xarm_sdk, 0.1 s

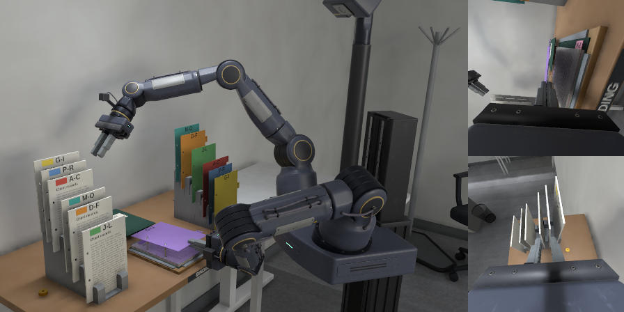R 699 -228 366, 54 44 -72, 62 -78 -2, 18. L 419 -158 69, 62 -78 -5, -3 3 -100, 0. Base. Camera 718 1175 746, -29 -92 -27, -95 29 4
right.set_servo_cartesian([698.5, -227.7, 366.1, -178.5, -44.0, 37.3])
right.set_gripper_position(139)
left.set_servo_cartesian([419.5, -157.6, 69.2, -92.6, -0.2, -141.6])
left.set_gripper_position(0)
base.move(0.0, 0.0, 0.0)

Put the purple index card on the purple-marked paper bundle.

right.set_servo_cartesian([714.9, -225.2, 373.5, -178.9, -44.7, 37.6])
left.set_servo_cartesian([419.3, -157.7, 69.3, -92.6, -0.2, -141.6])
left.set_gripper_position(4)
